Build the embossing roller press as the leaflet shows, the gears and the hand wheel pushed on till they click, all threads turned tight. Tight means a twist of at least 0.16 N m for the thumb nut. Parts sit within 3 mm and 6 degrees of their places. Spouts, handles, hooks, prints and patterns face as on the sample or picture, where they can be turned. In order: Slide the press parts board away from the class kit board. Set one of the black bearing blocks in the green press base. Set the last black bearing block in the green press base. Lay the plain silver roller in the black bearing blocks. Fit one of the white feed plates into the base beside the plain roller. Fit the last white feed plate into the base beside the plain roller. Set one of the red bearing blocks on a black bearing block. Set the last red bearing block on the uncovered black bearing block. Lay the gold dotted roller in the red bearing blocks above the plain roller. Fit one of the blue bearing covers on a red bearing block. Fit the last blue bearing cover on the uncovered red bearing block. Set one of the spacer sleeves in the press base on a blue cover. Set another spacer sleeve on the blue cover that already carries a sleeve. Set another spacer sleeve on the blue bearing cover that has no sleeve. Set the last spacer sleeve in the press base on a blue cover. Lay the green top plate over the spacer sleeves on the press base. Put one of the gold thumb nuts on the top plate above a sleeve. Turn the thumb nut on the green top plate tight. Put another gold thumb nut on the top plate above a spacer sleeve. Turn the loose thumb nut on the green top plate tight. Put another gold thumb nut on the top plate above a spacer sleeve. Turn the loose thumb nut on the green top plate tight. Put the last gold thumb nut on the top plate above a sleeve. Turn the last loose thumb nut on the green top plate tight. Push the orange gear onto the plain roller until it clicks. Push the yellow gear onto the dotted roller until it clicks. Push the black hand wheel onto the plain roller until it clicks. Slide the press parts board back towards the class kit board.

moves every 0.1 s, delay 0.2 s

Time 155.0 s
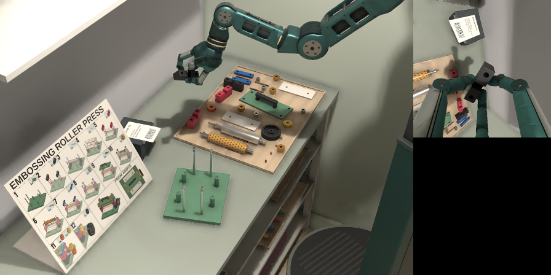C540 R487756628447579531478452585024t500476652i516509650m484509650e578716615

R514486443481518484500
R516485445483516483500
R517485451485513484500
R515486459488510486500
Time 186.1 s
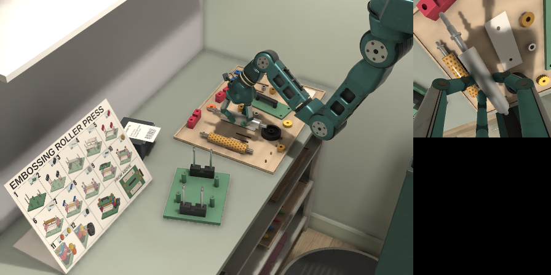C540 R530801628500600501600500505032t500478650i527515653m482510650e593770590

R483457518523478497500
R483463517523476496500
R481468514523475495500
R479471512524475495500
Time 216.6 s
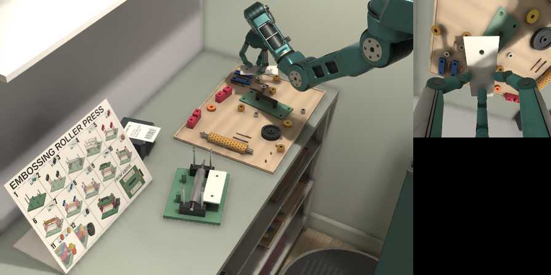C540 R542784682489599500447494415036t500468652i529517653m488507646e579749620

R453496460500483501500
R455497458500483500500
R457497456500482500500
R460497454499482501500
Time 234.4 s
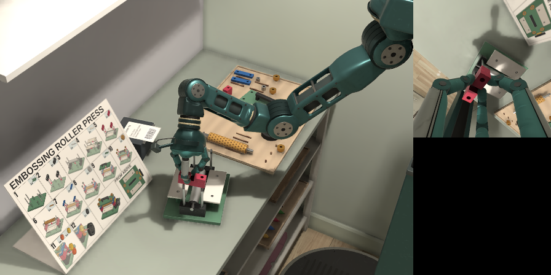C540 R491780542500600500516500599022t500476652i516509650m487508650e554749565

Ri496493497m500497499
R499501501499499497500i496493497m500497499
R499503502498497493500i496493497m500497499
R499505502498497493500i496493497m499497500
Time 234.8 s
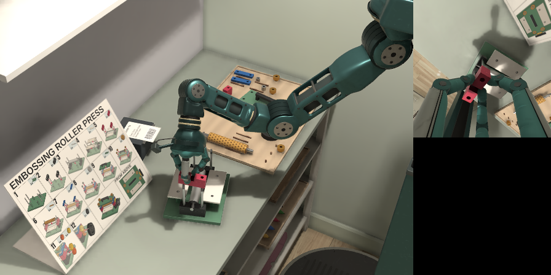C540 R491780542500600500516500599022t500476653i516509650m487508650e554749565

R499506501i496493497m499497500
R500506500i496493497m499497500
R501505500i496493497m500497499
R501505500i496493497m499497499
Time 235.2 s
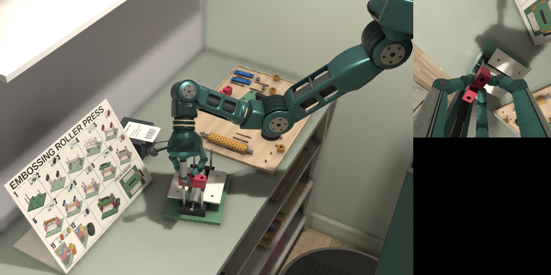C540 R491782543508600498513501599022t500476653i516509650m486508650e551746566

R500505500i496493497m499497499
Ri496492497m499497500
Ri496492497m499497500
Ri496492497m499497500
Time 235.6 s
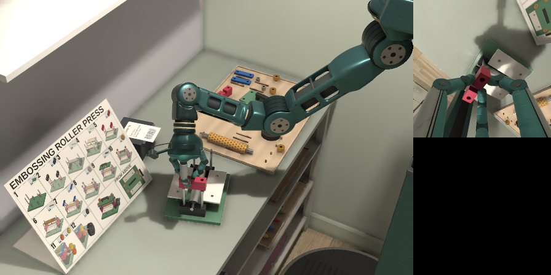C540 R491785543508600498513501599022t500476653i516509650m486508650e552747566

Ri496492497m499497500
R500506500i496492497m499497500
R500518500i496492497m499497500
R500528500i496492497m499497500
R500533500i496492497m499497500
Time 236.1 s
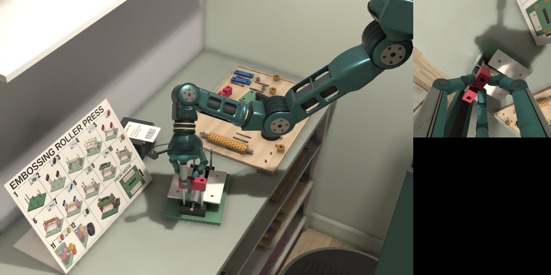C540 R491786543508600498513501599022t500476653i516509650m486508650e552747566

R500531500i496492497m499497500
R501527500t500511495i496492497m499497499
R500518500t500506498i498496499m500499500
R500509500t500500501i499500500
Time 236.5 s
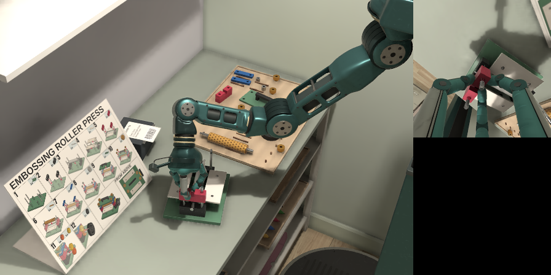C540 R491798543508600498513501599022t500476653i516509650m486508650e554749566

Rt500499500i501500500m499501500
Rt500499500i501501500m498501500
Rt500498499i502501500m497502500
Ri503501500
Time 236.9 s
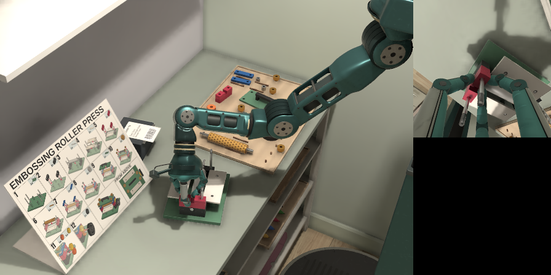C540 R491803543508600498513501599024t500474653i517510651m486508650e554750566

Rt500498500m497502501
Rt500499500
Rt500501500
Ri501501501m497502501
Ri502501501m496502501
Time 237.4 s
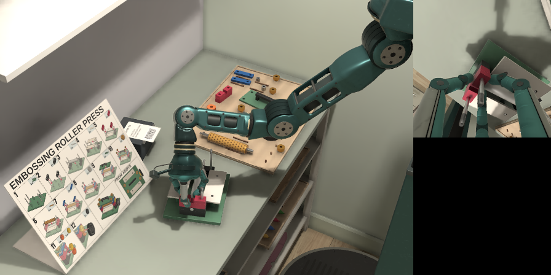C540 R491803543508600498513501599030t500473653i519511651m482510651e554750566

Ri503502501m496503501
hold
R500492500
R500478500
R500466500
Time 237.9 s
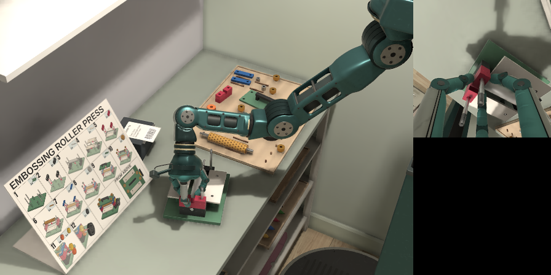C540 R491803543508600498513501599035t500473653i522513652m478512652e554750566

R500461501
R499460503500501499500t500499500i501501500m498501500
R498462506500503499500
R494471519500510499500
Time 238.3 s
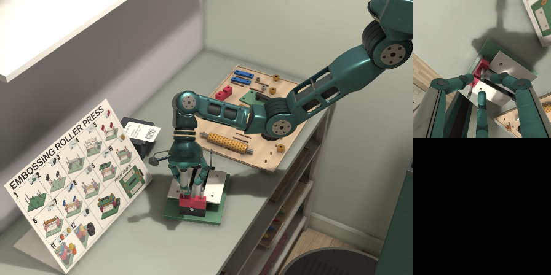C540 R491789543507600498513501599035t500473653i522513652m478513652e553748566

R488487539501519498500
R485498554501526497500
R486504560501528497500m500500501
R489507561502528498500
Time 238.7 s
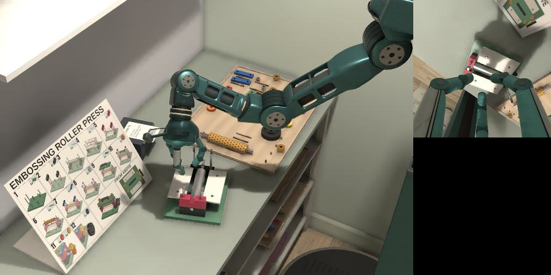C540 R487779554509600497532500595038t500472653i523514652m476514652e550745570

R492508561502528499500
R496509560502527499500
R498509561502526499500
R501509561502525499500
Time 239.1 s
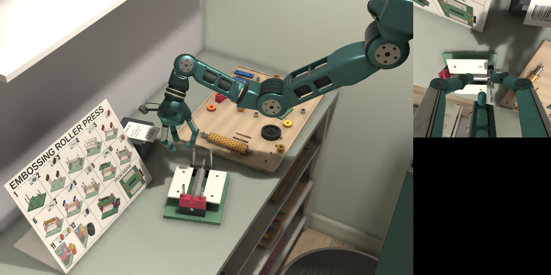C540 R482782579511599494567497574038t500472653i524514652m476514653e550743582

R504509561502525500500
R507510560502525500500
R510510559502524500500
R512510558502523500500
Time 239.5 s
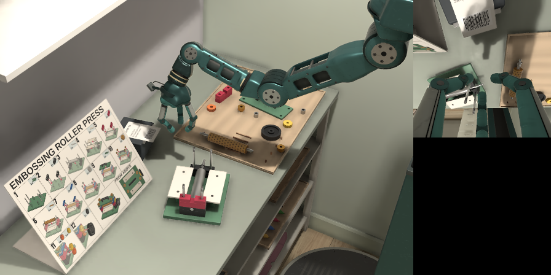C540 R483786605509599493589495545038t500472653i524514652m476514653e552743593

R515510558502523500500
R518510558502523500500
R521510557503522500500
R523510556503522501500
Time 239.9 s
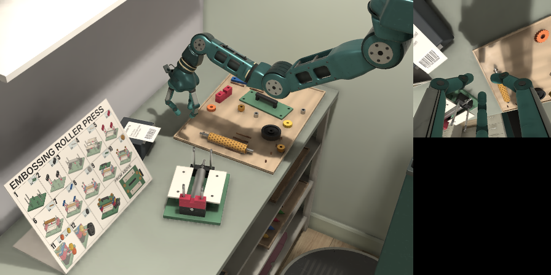C540 R487790626508599492599494516038t500472653i524514652m476514653e557742603

R526510554503521501500
R528510553503520501500
R531509552503520500500
R533509551503520501500
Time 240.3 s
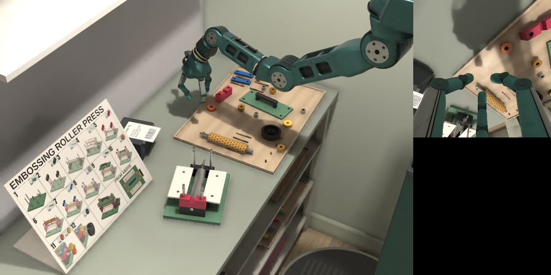C540 R497795653504600493598495480038t500472653i524514652m476514653e562742611

R534509548504519501500
R534509544504517501500
R531507537503515500500
R527505530502513500500
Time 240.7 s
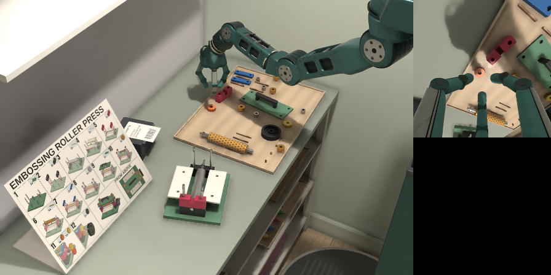C540 R510799675501600497588497453038t500472653i524514652m476514653e569742619

R522504524502510500500
R515503516502506500500
hold
R501500501501501500500
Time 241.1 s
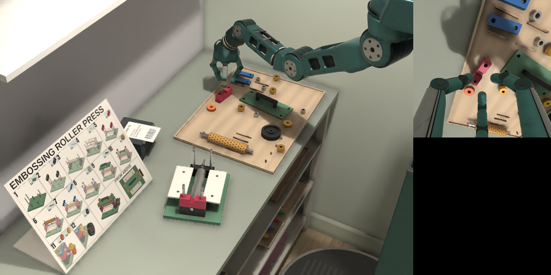C540 R521801687500600499579499439038t500472653i524514652m476514653e574742624

hold
hold
R500514499
R500527499
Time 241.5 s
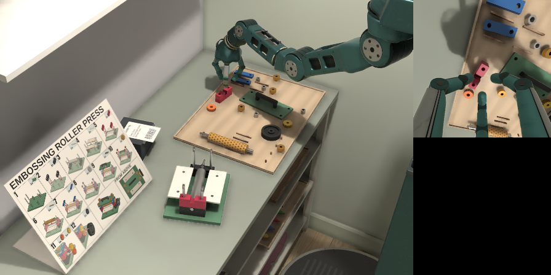C540 R522801688500600500578500438038t500472653i524514652m476514653e575742624

R500531499
R499525501
R499515501
R500505500
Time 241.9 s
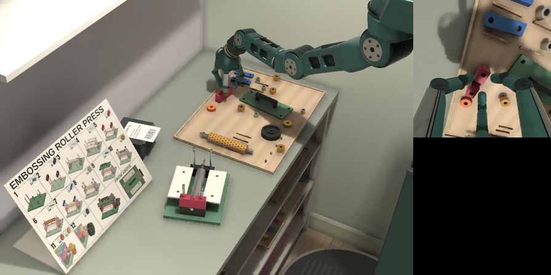C540 R522811688500600500578500438038t500472653i524514652m476514653e574741625

hold
Rt500503500i498499501m503498500
R500500500t500505500i496498501m505497500
Rt500505500i496498500m505497500
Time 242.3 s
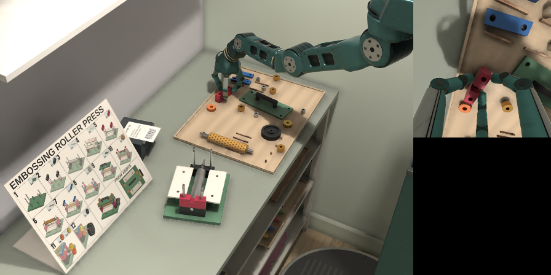C540 R521814688500600500578500438038t500472653i524514652m476514653e574739626

Rt500505500i495497500m505497500
Rt500502499i497498498m503498498
Rt500505497i493496496m507496496
Rt500509496i490494495m511494494
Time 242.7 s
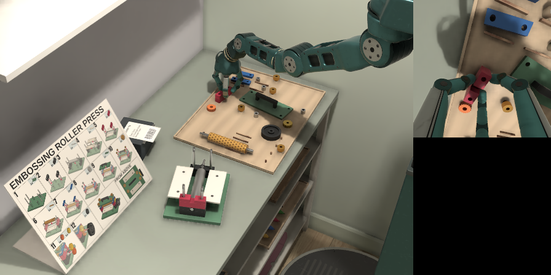C540 R521814688500600500578500438030t500477653i521512653m480512653e574739626

Rt500510496
Ri491495496
hold
R500499500
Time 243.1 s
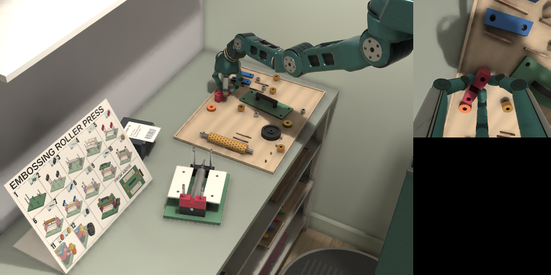C540 R521814688500600500578500438023t500476652i517510651m486508650e574739626

R500497500
R500494500
R500490500
R500487499
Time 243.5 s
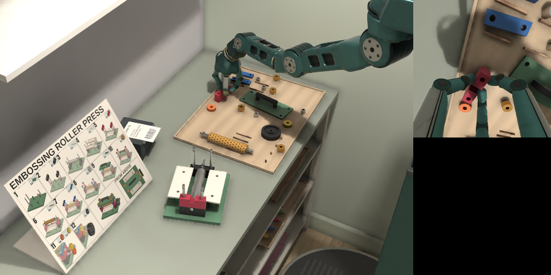C540 R521813688500600500578500438022t500476653i516509651m486508650e574740625

R500485500
R500486500i493495497m504497498
R500491500
hold
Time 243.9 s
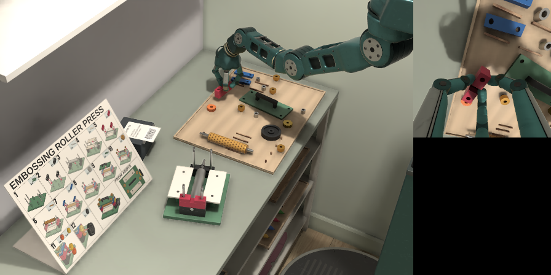C540 R521807688500600500578500438022t500476653i516509651m487508650e575742624

Ri494495497m503498499
Ri494495497
R500497500i494495497m502498499
R499485499i494494496m502498498
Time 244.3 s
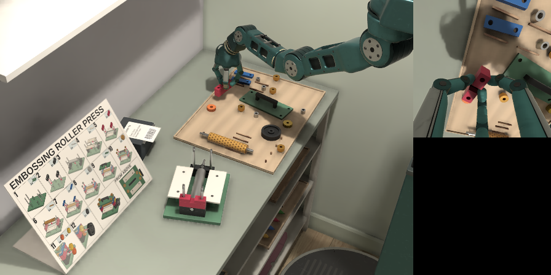C540 R521806688500600500578500438022t500476653i516509651m487507650e575742624

R496472496500498500500i494494496m502497498
R484467484499492499500i494494496m502497498
R472469470498486498500i495494497m502497499
R464476458498481498500i495494497m502497499
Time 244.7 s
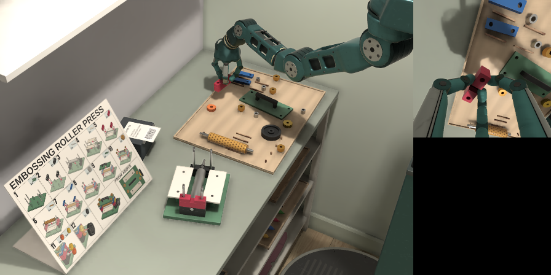C540 R520799687500600500580500440022t500476653i516509651m487508650e575742624

R462482452498478498500i495494497m502497499
R464488449498477498500i495493497m502497499
R466489448498476498500i495493497m502497499
R469491445498476498500i495493497m502497499
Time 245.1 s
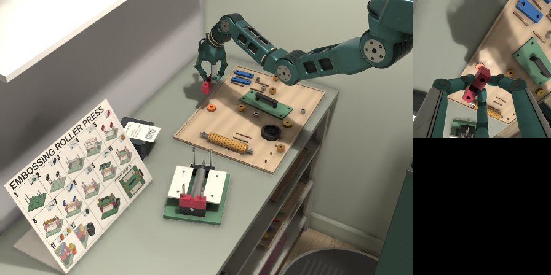C540 R506789668504600498593496464022t500476653i516509651m487507650e568742618

R470492444498475498500i495493497m501497499
R472494443498475499500i495493497m501497499
R475494442499475499500i495493497m501497499
R478495441499474499500i495493497m501497499
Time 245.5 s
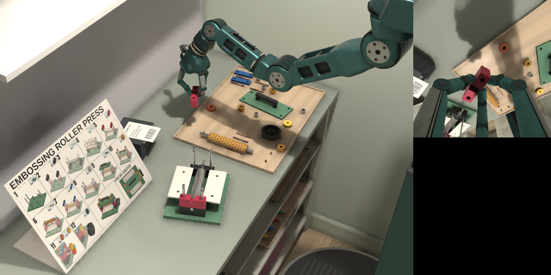C540 R495786648507600498600493495022t500476653i516509651m487507650e561742610

R480495440499473500500i495492496m501497499
R482495439499473500500i495492496m501497499
R485496438499474500500i495492496m500497499
R488496438498473501500i495492497m500497499
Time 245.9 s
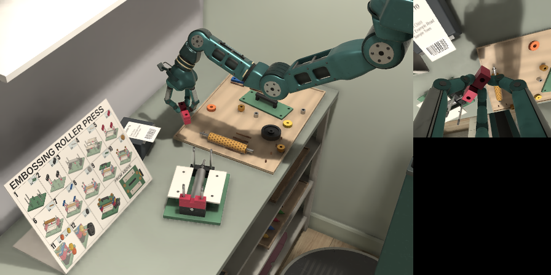C540 R485784620508600501593492537022t500476653i516509651m487507650e555742600

R491497438498473501500i496492497m500497499
R493496437498473501500i496492497m500497499
R496496437498473502500i495492496m500497499
R499496437498472502500i495492496m500497499
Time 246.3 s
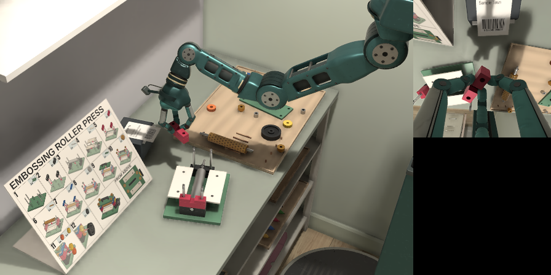C540 R481782594507600503571493570022t500476653i516509651m487507650e551742589

R501498438498473502500i495492496m500497499
R503497444498476502500i496492497m500497500
R504497452498479502500i496492497m499497500
R505498463498483502500i496492497m499497500
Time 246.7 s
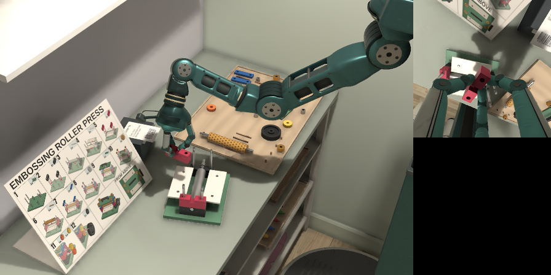C540 R481781567503600502539497592022t500476653i516509651m487508650e549743578

R505499472498487501500i496492496m499497499
R503499484498493500500i496492496m499497499
Ri496492497m499497500
Ri496492497m499497500
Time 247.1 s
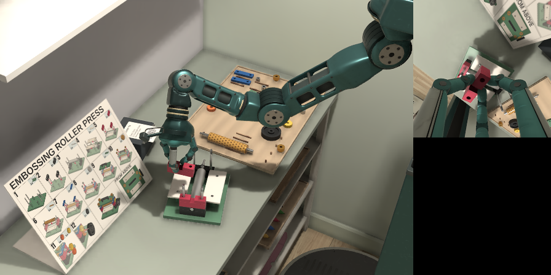C540 R483780553500600501517499599022t500476653i516509651m487508650e549743570

Ri496492497m499497500
Ri496492497m499497500
Ri496492497m499497500
Ri496492497m499497500 B498500497
Ri496492497m499497500 B494500488
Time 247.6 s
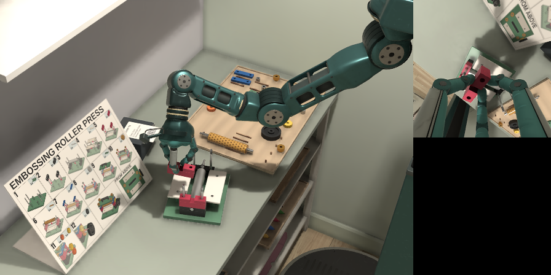C540 R483780552500600500517500599022t500476653i516509651m486508650e548743570

Ri496492497m499496500 B486500475
Ri496492497m499496500 B479501461
R503498501i496492497m499496499 B472501450
R503498501500500501500i496492497m499496499 B467502440
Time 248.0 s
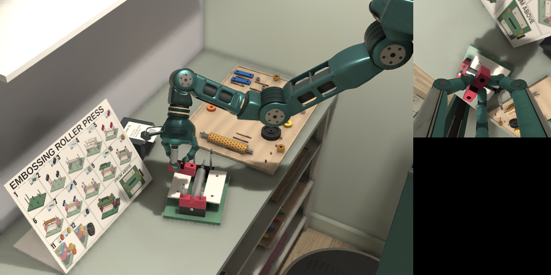C540 R484781556501600500520500598022t500476653i516509651m486508651e551743571

Ri496492497m499496499 B462502432
R500500500i496492497m499496500 B459503425
Ri496492497m499496500 B457503422
Ri496492497m499496499 B456503421
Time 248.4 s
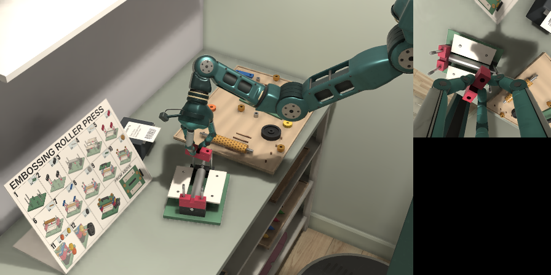C540 R495780571500600500533500594022t500476653i516509651m486508650e565743578

Rt500511495i496492497m499496499 B456503422
Ri496492497m499496499 B458503425
Ri496492497m499496500 B461503430
Ri496492497m499496500 B466502439
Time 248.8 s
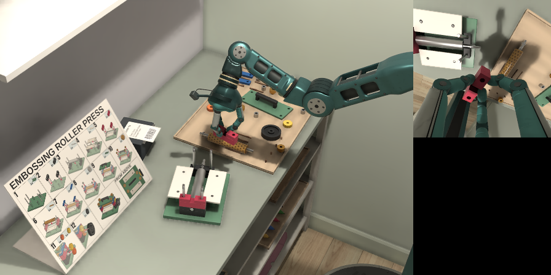C540 R519780594500600500556500583022t500476653i516509651m486508650e586743582

Ri496492497m499496500 B471502449
Ri496492497m499496499 B477501460
R499501500i496492497m499496499 B484501472
Ri496492497m499496499 B492501485
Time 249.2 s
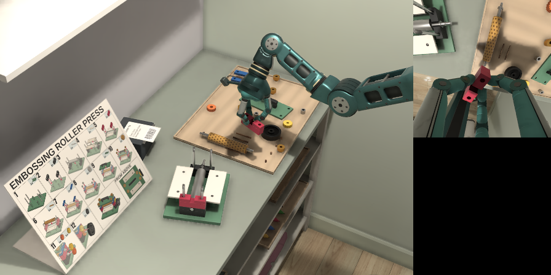C540 R540780606500600500571500571022t500476652i516509651m486508651e604743583

R498500500i495492497m499496500 B500501493
Ri495492497m499496500 B511501494
Ri495492497m499496500 B524501489
Ri495492497m498496500 B537500481
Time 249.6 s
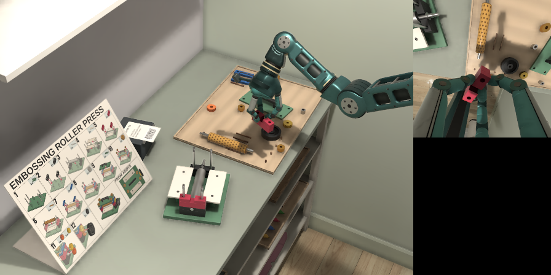C540 R547780609500600500574500567022t500476652i516509651m486508650e609743582

Ri495492497m498496500 B547499473
Ri495492496m498496499 B555499469
R501501503i495492496m498496499 B562499469
Ri495492496m498496499 B566498467
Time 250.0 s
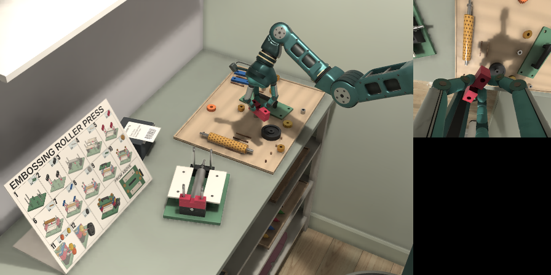C540 R545780626500600500577500564022t500476652i516509651m486508651e606743597

Ri495492497m499495500 B567498465
Ri495492497m499495500 B565498466
Ri495492497m499495500 B562498469
Ri495492497m498496500 B556498471
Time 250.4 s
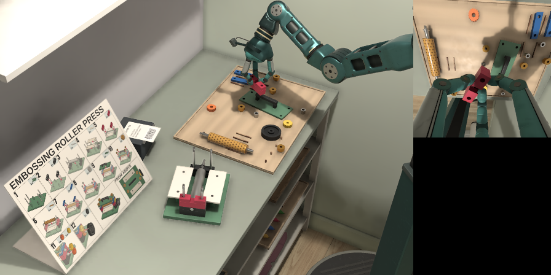C540 R545780663500600500583500556022t500476652i516509651m486508650e603743628

Ri495492496m498496499 B548498476
Ri495492496m498496499 B538499482
R500498497i495492496m498496500 B527499488
R499498496i495492497m498495500 B514499494
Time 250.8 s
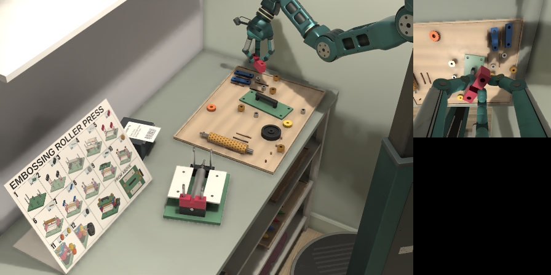C540 R549781696500600500587500549022t500476652i516509651m486508650e604743655

Ri495492497m499495500 B504499501
Rt501510496i495492497m498495500 B499499513
Rt501510496i495492496m498496500 B499499524
Rt501510496i495492496m498496500 B500499535
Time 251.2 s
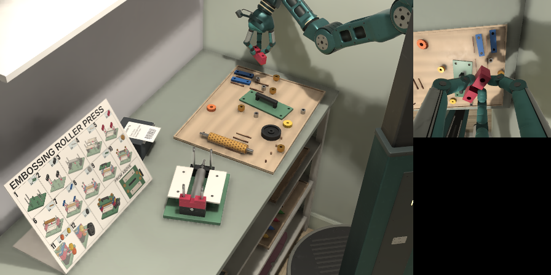C540 R550781706500600499588500547022t500476652i516509651m486508650e604743663

R499501501t501510496i495492496m498496500 B500499544
R499501501t501510496i495492497m498495500 B500499553
R499500499t501510496i495492497m498495500 B500499561
Rt501510496i495492497m498495500 B500499568
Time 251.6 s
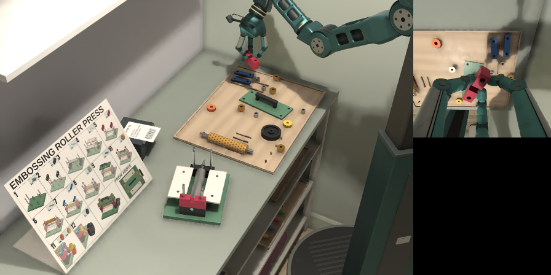C540 R540780695500600500583500555022t500476652i516509651m486508650e598743659

R500499498500499500500t501510496i495492496m498495499 B500499574
Rt501510496i495492496m498495499 B500499578
Rt501510496i495492496m498495499 B501499582
Rt501510496i495492497m498495500 B501499583
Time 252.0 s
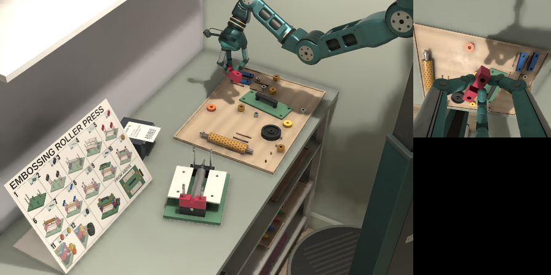C540 R522780672500600500571500570022t500476652i516509651m486508651e585743647

Rt501510496i495492497m498495500 B500499583
Rt501510496i495492497m498495500 B500499581
R500499499t501510496i495492496m498495500 B500499578
Rt501510496i495492496m498495500 B501499573
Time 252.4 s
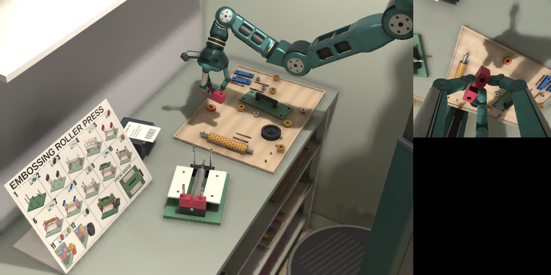C540 R506780639500600500552500585022t500476652i516509651m486508650e574743631

Rt501510496i495492496m498495499 B501499567
Rt501510496i495492496m498495499 B501499559
Rt501510496i495492496m498495499 B500499551
R501499501t501510496i495492497m498495500 B500499542
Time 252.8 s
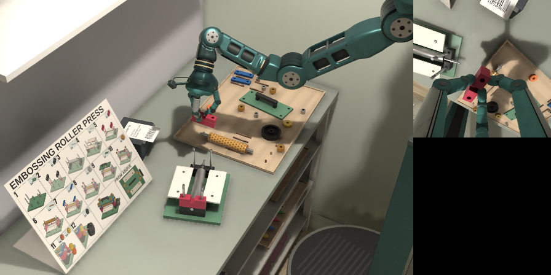C540 R499780611500600500535500594022t500476652i516509651m486508651e566743614

R501499501t501510496i495493497m498495500 B500499531
Rt501510496i495493497m498495500 B501499521
R500500502t501510496i495492496m498495500 B501499510
R500500503500501500500t501510496i495492496m498495500
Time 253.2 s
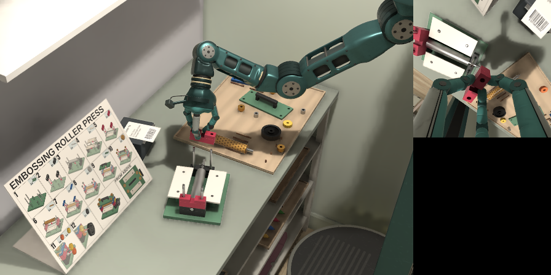C540 R498780588500600500520500598022t500476652i516509651m486508650e564743603

R500500502t501510496i495492496m498495499
Rt501510496i495492497m498495500
Rt501510496i495492497m498495500
Rt501510496i495493497m498495500
